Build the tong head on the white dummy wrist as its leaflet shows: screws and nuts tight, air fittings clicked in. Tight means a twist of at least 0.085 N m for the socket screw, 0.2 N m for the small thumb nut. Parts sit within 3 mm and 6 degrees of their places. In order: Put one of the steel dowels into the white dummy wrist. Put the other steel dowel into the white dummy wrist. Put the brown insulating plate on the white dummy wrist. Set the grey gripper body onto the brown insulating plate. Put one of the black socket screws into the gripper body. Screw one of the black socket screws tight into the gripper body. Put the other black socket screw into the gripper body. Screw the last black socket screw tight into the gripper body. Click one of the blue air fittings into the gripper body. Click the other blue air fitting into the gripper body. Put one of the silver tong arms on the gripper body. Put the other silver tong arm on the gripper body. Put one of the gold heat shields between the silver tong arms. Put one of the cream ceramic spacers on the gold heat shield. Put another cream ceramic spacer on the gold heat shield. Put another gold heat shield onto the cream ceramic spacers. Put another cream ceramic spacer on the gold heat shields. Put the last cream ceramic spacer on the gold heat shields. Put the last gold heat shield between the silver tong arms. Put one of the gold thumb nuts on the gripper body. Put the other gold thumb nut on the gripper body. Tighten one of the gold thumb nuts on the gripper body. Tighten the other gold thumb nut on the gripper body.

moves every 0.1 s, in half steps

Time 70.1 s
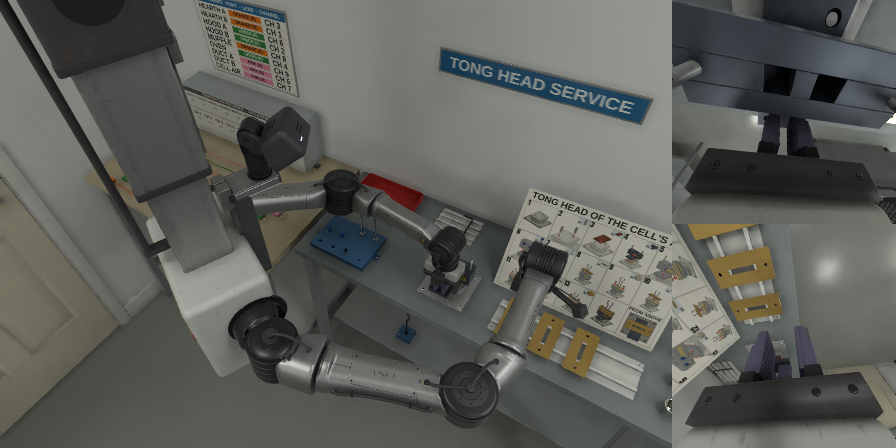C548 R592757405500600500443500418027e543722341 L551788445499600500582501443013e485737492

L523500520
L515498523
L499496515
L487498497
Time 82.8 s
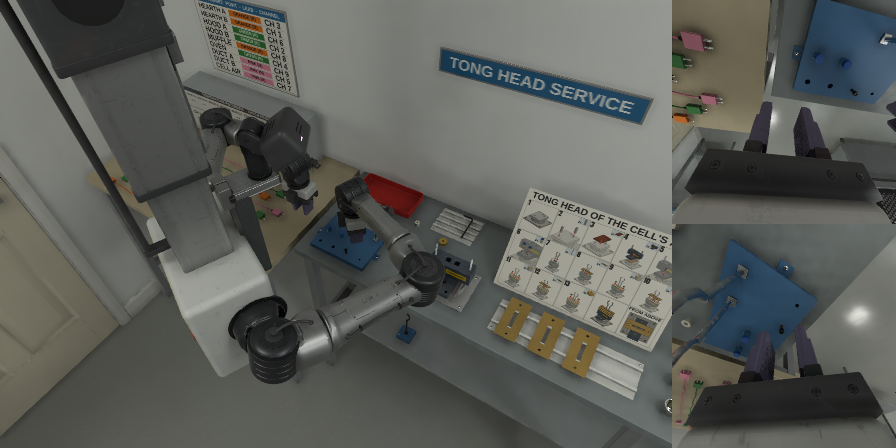C548 R491782489500600499515499401027e531736416 L453771511500600500582500443030e389726562

R466564513502494500500
R483548506500496500500
R494526501500498500500
R500508500
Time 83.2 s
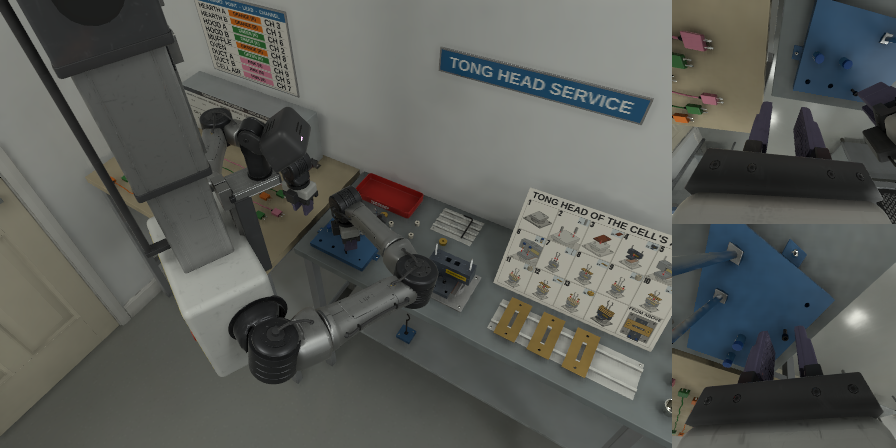C548 R488790490500600500518500402027e527742419 L453771511500600500582500443030e389727562

hold
hold
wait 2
R500508502
R500518502
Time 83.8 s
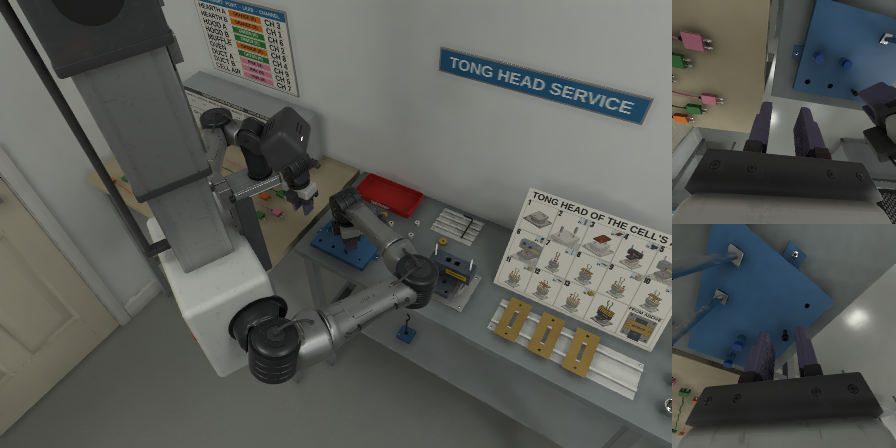C548 R488791490500600500518500402027e528742419 L453771511500600500582500443030e389727562

R500530500
R500534500
R500526500
hold
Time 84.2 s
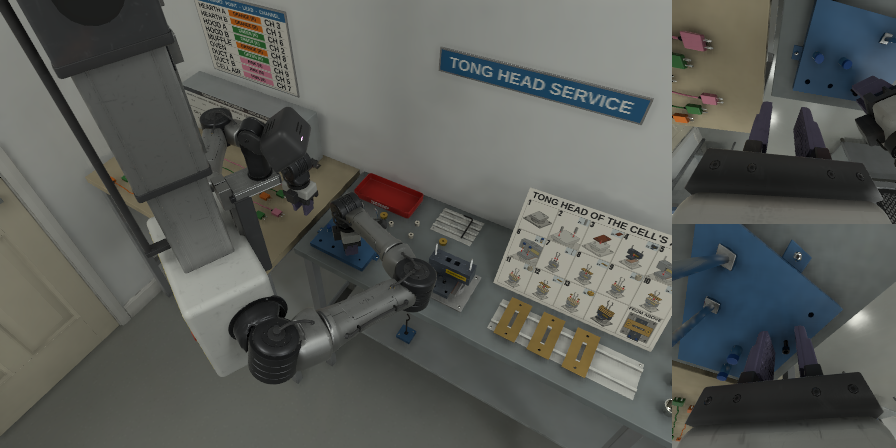C548 R488797490500600500518500402027e527745418 L453771511500600500582500443030e390727562

hold
R500500500500500500472
hold
hold
hold
